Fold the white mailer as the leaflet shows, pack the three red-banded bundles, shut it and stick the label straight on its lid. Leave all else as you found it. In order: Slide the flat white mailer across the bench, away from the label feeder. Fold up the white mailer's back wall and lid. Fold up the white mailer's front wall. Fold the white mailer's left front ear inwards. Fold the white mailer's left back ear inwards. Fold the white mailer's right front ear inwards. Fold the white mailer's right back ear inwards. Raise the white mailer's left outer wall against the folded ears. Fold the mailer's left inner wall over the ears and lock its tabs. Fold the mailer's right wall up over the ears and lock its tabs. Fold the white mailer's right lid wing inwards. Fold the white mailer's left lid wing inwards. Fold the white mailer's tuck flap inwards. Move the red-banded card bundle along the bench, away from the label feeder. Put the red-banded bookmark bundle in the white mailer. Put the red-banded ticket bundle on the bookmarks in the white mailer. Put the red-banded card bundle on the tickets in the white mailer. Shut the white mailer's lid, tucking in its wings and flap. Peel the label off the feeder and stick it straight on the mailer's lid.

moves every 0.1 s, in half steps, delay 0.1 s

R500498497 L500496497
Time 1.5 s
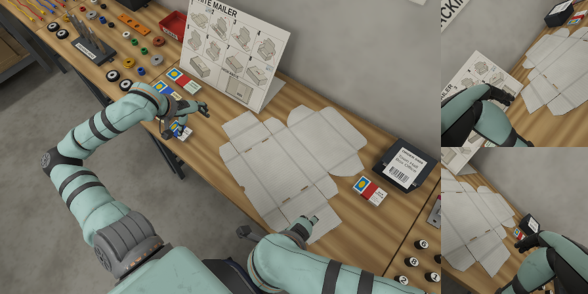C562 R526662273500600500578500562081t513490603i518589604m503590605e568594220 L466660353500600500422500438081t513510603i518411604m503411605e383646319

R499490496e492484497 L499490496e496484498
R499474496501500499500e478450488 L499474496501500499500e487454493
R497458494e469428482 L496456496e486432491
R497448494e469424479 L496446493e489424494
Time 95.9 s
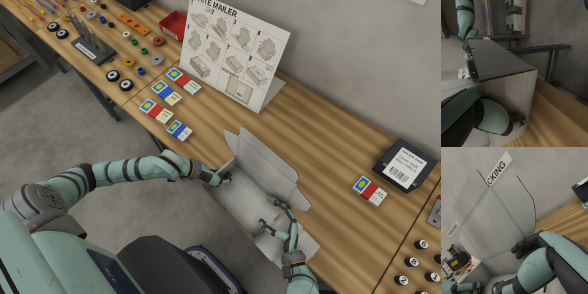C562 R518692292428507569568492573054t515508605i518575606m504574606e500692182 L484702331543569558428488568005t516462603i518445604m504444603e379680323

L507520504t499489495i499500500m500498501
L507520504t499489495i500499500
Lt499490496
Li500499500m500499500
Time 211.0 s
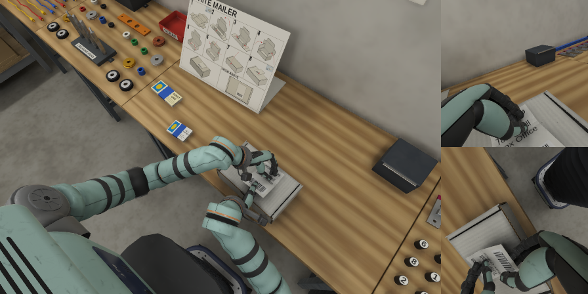C562 R507681308552526581481596481019t512526604i518557606m504557607e521682228 L522687321536585461426501433004t513470605i517453605m504455604e420680317

R478494480i500495499m500494497e493504495 Lm499485507
R484496485i500495499e502500499
Rm500496497 Li499500500m499485507
Lm499485506
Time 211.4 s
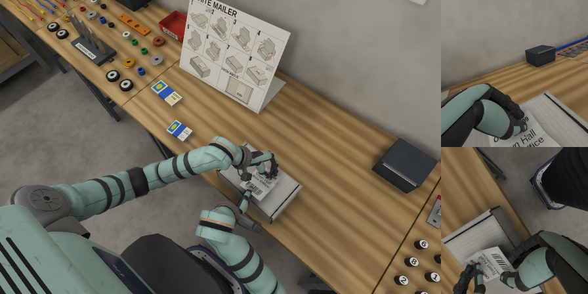C562 R504680305552526581481596481014t512525604i518553606m504552605e519683227 L522687321536585461426501433004t513469605i518452606m504454604e420680317

hold
Rm499499500 Lm498485506
Rm500502502 L500508500
R501498502i500499499 L500506500m498484506
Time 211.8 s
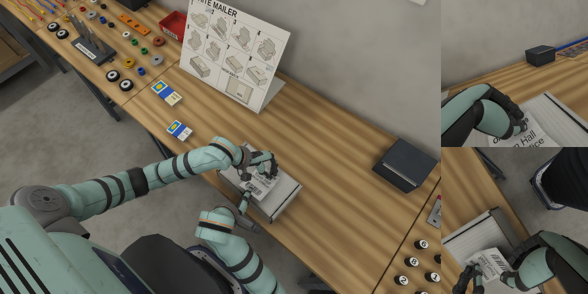C562 R503680304552526581481596481012t512526604i518552605m503550603e519683227 L522687320536585461426501433004t513469605i517452606m504454604e420680317

R504498505m500503502 L503504500
R505498506 L507504502
R505498506i500501500 L510506502m499484506
R506498508 L511506504
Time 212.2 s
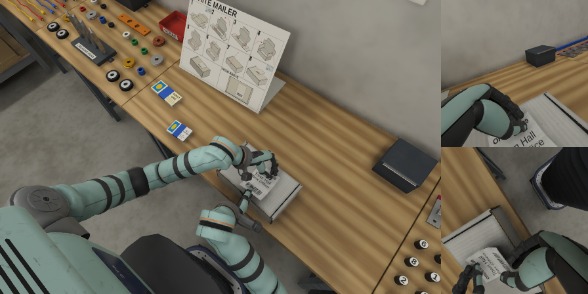C562 R504680305552527581481596481013t512526604i518550604m503553605e520683227 L522687321536585461426501433004t513469605i517452606m503453605e421680317

R506498508i500502501 L511506504
R508498506 L511506504
R508498506 L513506502
R506498508 L513506502e505490509
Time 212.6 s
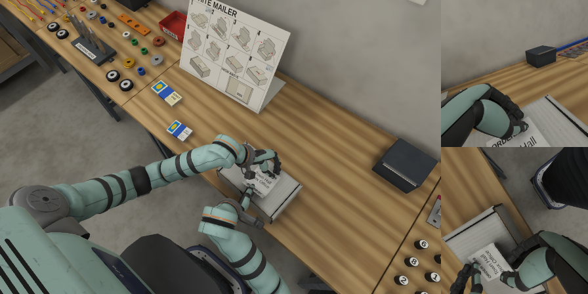C562 R505680307552527581481596481014t512526604i518552605m503553605e521682228 L524687322536585461426501433005t513469605i517452606m503452606e423679317

L510506502m499484505e500490513
R503498500
hold
hold
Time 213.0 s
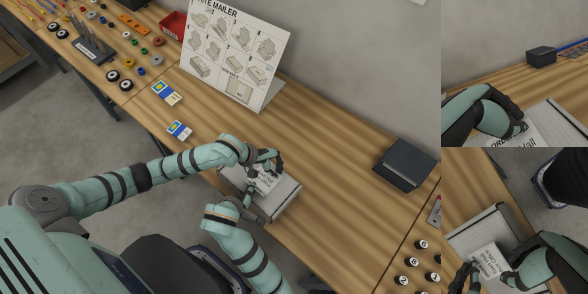C562 R506680308552527581481596481014t512526604i518553605m503553605e522681228 L526687322536585461426501433004t513469605i517452606m503452606e424677319

L496490495494502505500
L488474492489502512500
L476474484483500517500m500491502
R500496497 L461480476480500520500m501509497
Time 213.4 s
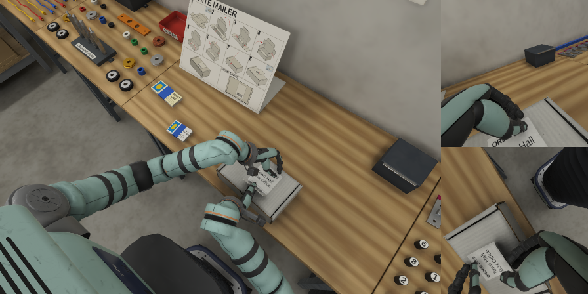C562 R506681308552527581481596481014t512526604i518553605m503553605e522681228 L525684321532585458426495433011t513469605i517452606m503439610e425676320

L455490472480500520500m501514495
L457498474481500518500m500513496
L470510481488500513500
L485518489494500508500m500503499
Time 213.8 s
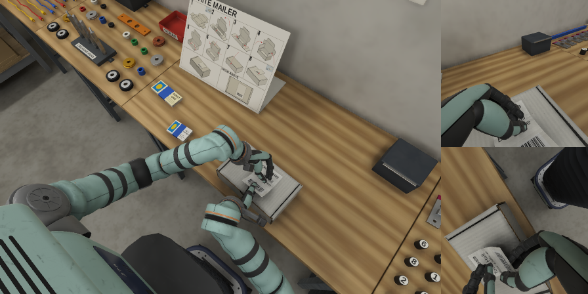C562 R507680308552527581481596481014t512526604i518553605m503553605e522681228 L516683316521581446428475435006t512469605i517452606m503450606e423675322

L493522495497500505500
L496522495
R500498500 L502512499498502501500
R503498503 L504506502m500498501
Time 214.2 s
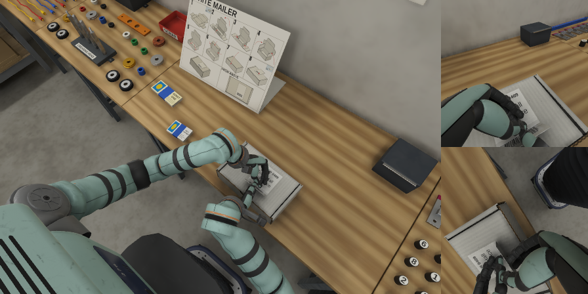C562 R507680308552527581481596481014t512526604i518553605m503553605e522681228 L514687314518580443429470436003t512469605i517452606m504454604e422677321

R505498506 L505502503500500500500m500496502
R507498505 L508502506m500494503
R507496505 L509500508m499492504
R504496505 L508500506m499490505
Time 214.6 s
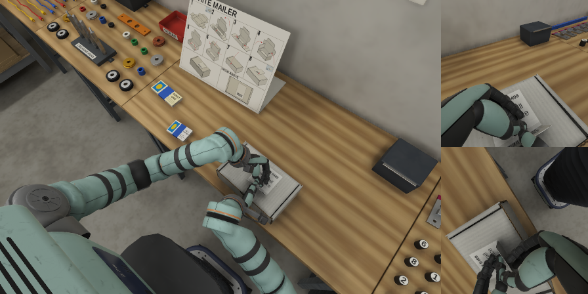C562 R508681309552527581481596481014t512526604i518553605m503553605e523680229 L515688315517580442429469437001t512469605i517452606m504458602e423676321

R501498502 Lm499489505
R500498500 Lm499488505
Lm499487505
Lm499486506
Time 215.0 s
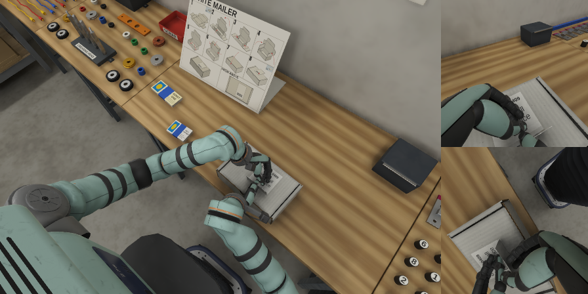C562 R508680310552527581481596481014t512526604i518553605m503553605e524680229 L516687316517580442429469436002t512469605i517452606m504457603e424675322

Lm499485506
L500506500m499484506
R502496499 L500510500m499484506
R500484497 Lm499483506
R499472498 Lm499481507
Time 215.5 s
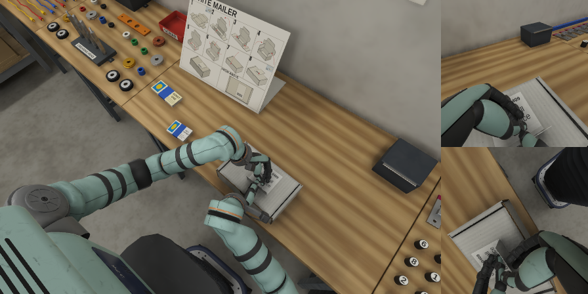C562 R508680310552527581481596481014t512526604i518553605m503553605e524680229 L516687316517580443429470436002t512469605i517452606m504457603e424675321

R496466498e497494518 Lm499480507
R496464495e508486522 Lm499479507
R495464494e512482521 Lm499478507
R494466492e511482519 Lm499477508
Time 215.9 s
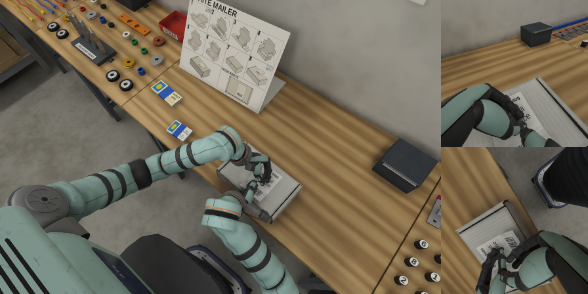C562 R507673309552527581481596481014t512526604i518553605m503553605e523678233 L516687316517580443429470436002t512469605i517452606m504457603e424676322

R493478495e508488512 Lm498476508
Re503496503 Lm498475508
Lm498474508
R503498500 Lm498473508
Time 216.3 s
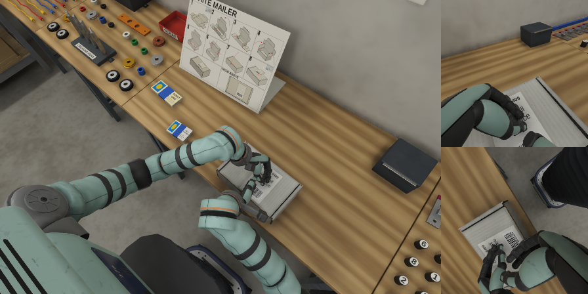C562 R506669308552526581481596481014t512526604i518553605m503553605e525676235 L516687316517580443429470436002t512469605i517452606m504456603e424675321

R505500496t500498500i500503500m500503500 L500508500m498472508
R516504479502500499500t500492500i500508500m500508500 L500492500503500497500m498471508
R533506459505500496500t500487500i500513500m500513500 L501474502509500492500m498471507
R551508449t500483500i500517500m500515500 L511474509515500484500m498476504
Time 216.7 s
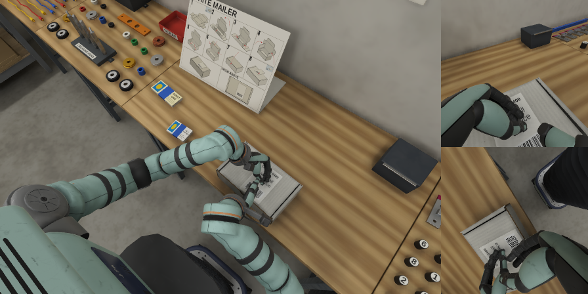C562 R509670305552525582481597482023t512522605i518557605m503558605e526676233 L516685316519581444429472436007t512469605i517452606m503446608e423675322

R564510446502500499500t500483500i500517500m500516500 L517482514519500479500m499487501
R571510448e552488413 L513496512517500483500m500502500
R576508451e549482409 L506510508512500487500m501518497
R582506454e544474407 L504520505508500491500m502522495
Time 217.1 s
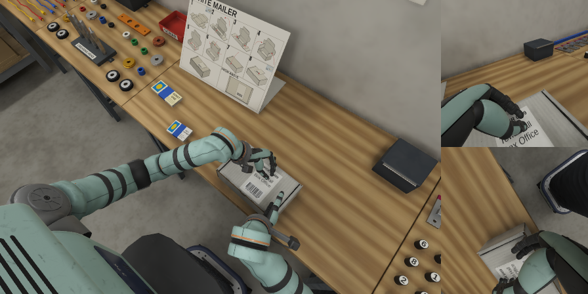C562 R524673294552524582482597483058t512504605i518576606m503575606e537675216 L519684320529584454426489433015t512469605i517452606m502430611e422676321

R584504460e537470411 L501522502m501518495
R587504463e528468413 L499516498502500499500m501511496
R581502465e521470422 L496506498m500506498
R549500477e511482454 L492486494
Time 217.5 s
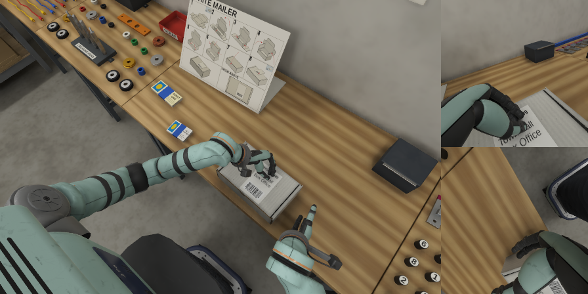C562 R543674285552524582482597483061t512502605i518576606m503576605e546668196 L520687320532584457426494433004t512469605i517452606m504453604e420678320

Re504494486 L485468489
L470470473m500499501
R496496501 L454482458m500498502e477520483
L449492452m500498501
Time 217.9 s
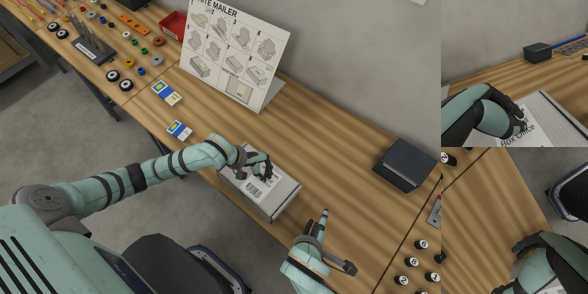C562 R547675284552524582482597483061t512502605i518576606m503576605e547666190 L516683316532584457426493433003t512469605i517452606m504454604e419679320

L453498454
L467510468
L482520481
L491524492
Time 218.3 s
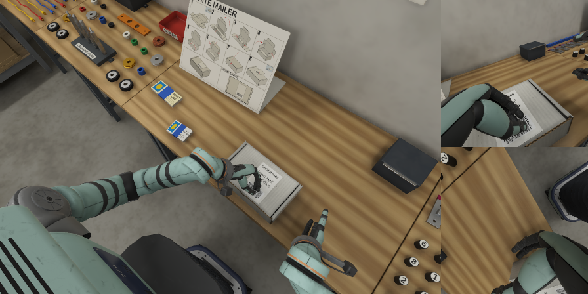C562 R547674283552524582482597483061t512502605i518576606m503576605e547666190 L507684308532584457426494433004t512469605i517452606m504453605e413684315

L495524497
L496514498
hold
Lm499499501
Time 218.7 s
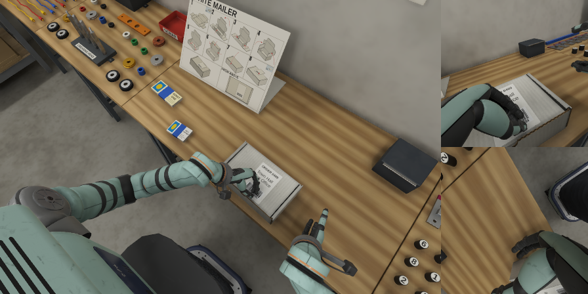C562 R547674283552524582482597483061t512502605i518576606m503576605e547666190 L507688307532584457426493433004t512469605i517452606m504453604e410685313

hold
Lm499498502
hold
hold
Lm500497502
R496496501
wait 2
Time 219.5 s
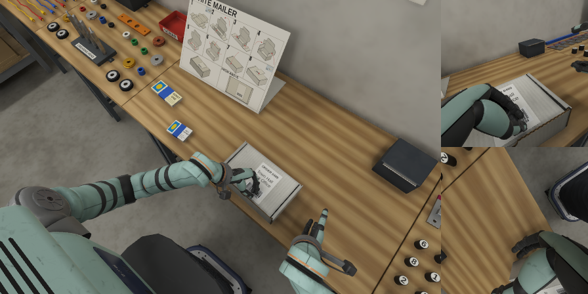C562 R546674284552524582482597483061t512502605i518576606m503576605e547666190 L507688307532584457426493433004t512469605i517452606m504453604e410685313

R497498500 Lm499496503
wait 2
L497478500t500505500i500495500m500490502
L494456502t500511500i500489500m500483502
R497496500 L487444516502500499500t500516500i500485500m500486499
L476446534503500497500t500518500i500482500m500487499
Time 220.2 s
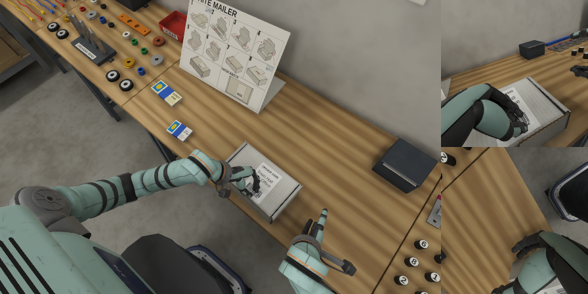C562 R546675284552524582482597483061t512502605i518576606m503576605e547666190 L506683307531584456426493433014t512473605i517448605m503445607e412684315

L465452548502500496500t500514500m500491499
L457456560502500496500
L453460566503500497500
L453462569503500497500e463478531
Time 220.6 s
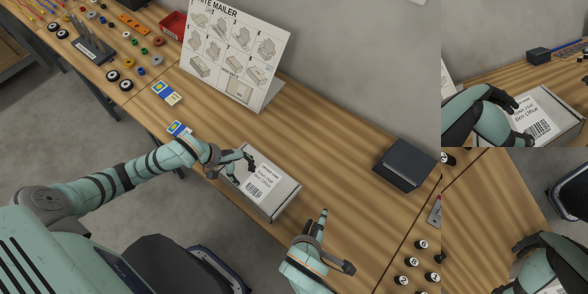C562 R546674284552524582482597483061t512502605i518576606m503576605e547666190 L500673318534584458426496433046t512490605i517431606m503431606e408680322

L453462569505500496500e462480527
L457466563505500496500e464480525
L473478536
hold
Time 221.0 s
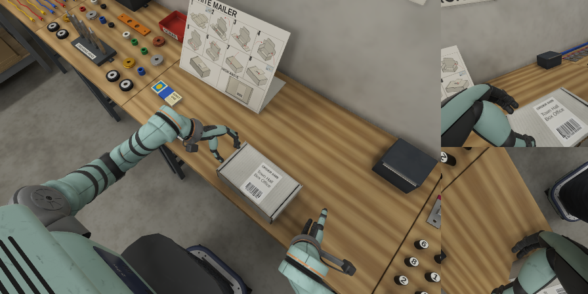C562 R546674284552524582482597483061t512502605i518576606m503576605e547666190 L490665333536585460426500433049t512491605i517430605m503430606e399675329

hold
hold
L499498498
hold
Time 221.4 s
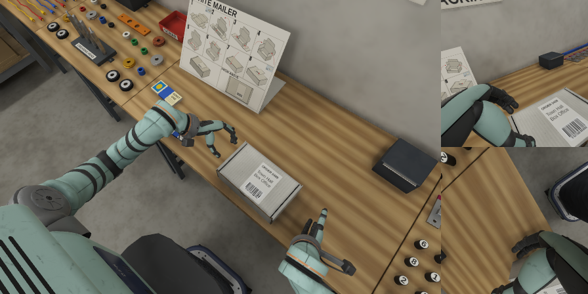C562 R546674284552524582482597483061t512502605i518576606m503576605e547666190 L489664334536585461426500433049t512491605i517430605m503430606e398674330

hold
hold
hold
hold
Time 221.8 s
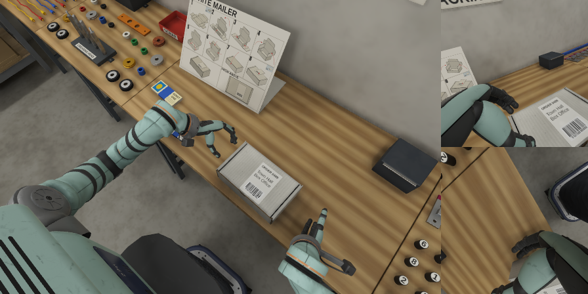C562 R546674284552524582482597483061t512502605i518576606m503576605e547666190 L489664334536585461426500433049t512491605i517430605m503430606e398674330

hold
hold
hold
hold
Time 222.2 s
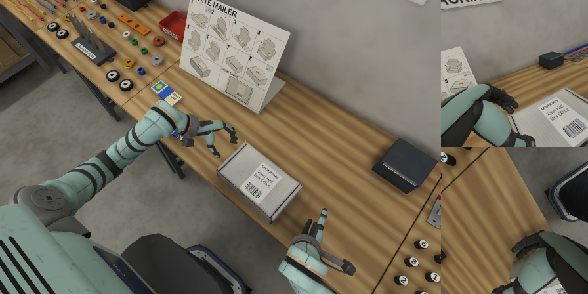C562 R546674284552524582482597483061t512502605i518576606m503576605e547666190 L489664334536585461426500433049t512491605i517430605m503430606e398674330

done
